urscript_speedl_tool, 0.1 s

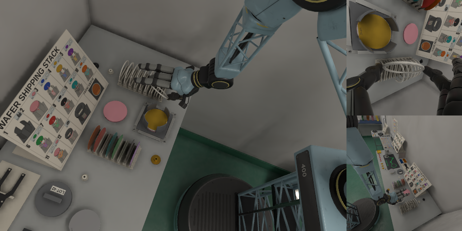R 109 849 530, -60 78 19, -77 -63 11, 95, tips 0 -62 176, 30 115 165, 0 56 178, -30 114 165. Camera 1008, 17 88 44, 98 -19 0

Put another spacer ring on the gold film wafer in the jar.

speedl(in_tool([0.110, 0.010, -0.024, 0.11, 0.03, -1.81]), a=5)
rq_move(120)
set_thumb([0.000, 0.000, 0.000])
set_index([0.000, 0.000, 0.000])
set_middle([0.000, 0.000, 0.000])
set_ring([0.000, 0.000, 0.000])
